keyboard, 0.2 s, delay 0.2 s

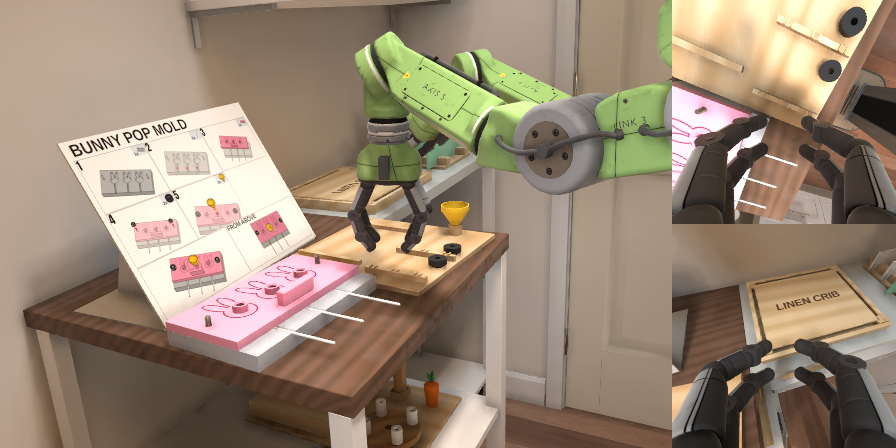R 112 273 1330, -52 67 53, 72 1 70, 23, tips 18 -20 147, 18 19 146, -18 20 147, -18 -20 146. L 59 314 917, -3 100 1, 97 3 -24, 37, tips 18 26 147, 18 -26 147, -18 -26 147, -18 26 147. Base. Camera 396, -2 30 95, 100 7 0

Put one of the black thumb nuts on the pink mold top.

L> d30 f3 w18 q4 l1
